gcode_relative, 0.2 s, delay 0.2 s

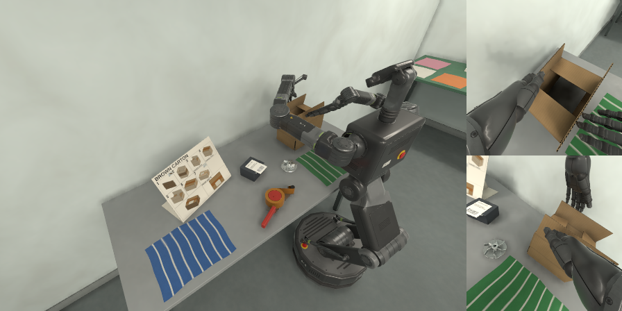R 363 -76 1055, -12 21 -97, 96 28 -5, 31, tips 56 104 75, 27 144 97, 6 155 100, -16 151 89, -40 123 85. L 547 -25 1104, -40 -17 -90, -87 37 31, 28, tips 56 -104 74, 27 -143 97, 8 -151 104, -14 -141 102, -41 -120 88. Base. Camera -389 914 1876, 67 -33 -67, -50 -86 -8

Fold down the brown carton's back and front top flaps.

T1 G91 G1 X-7.9 Y-0.7 Z1.7 A0.0 B0.0 C0.0 S38.0
T1 M100 (ring) -1.2 -1.8 2.2
T2 G91 G1 X4.6 Y0.3 Z10.1 A0.0 B0.0 C0.0 S10.9
T2 M100 (middle) 0.4 -1.8 -1.8
T2 M100 (ring) 0.3 -3.0 -2.7
T2 M100 (little) 2.5 0.9 0.6
